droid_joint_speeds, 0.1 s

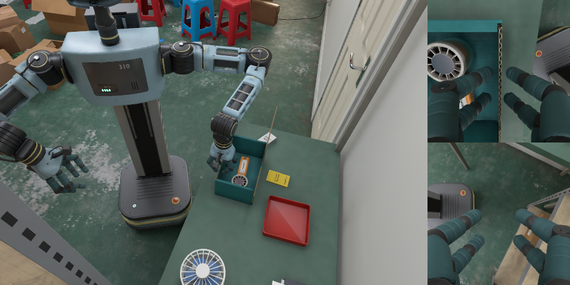R joints 68 46 -51 106 96 -93 57, 461 -115 225, 0 44 -90, 100 0 0, 38, tips 19 -27 131, 19 27 131, -19 27 131, -19 -27 131. L joints 84 84 -94 123 -96 82 -79, 381 337 87, 0 0 -100, -46 -89 0, 14, tips 19 16 131, 19 -14 131, -19 -17 131, -19 14 131. Torso joints 674. Base. Camera 957 207 911, -64 11 -76, 15 99 1

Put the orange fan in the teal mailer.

[0.00, 0.00, 0.00, 0.00, 0.00, 0.00, 0.00, 0.66, 0.000, 0.000, 0.000, 0.000, 0.000, 0.000, 0.000, 0.000, 0.000, 0.000, 0.000, 0.000, 0.00, 0.00, 0.00, 0.00, 0.00, 0.00, 0.00, 0.95, 0.000, -0.012, 0.000, 0.000, 0.014, 0.000, 0.000, 0.012, 0.000, 0.000, -0.014, 0.000, 0.000, 0.000, 0.000, 0.00]
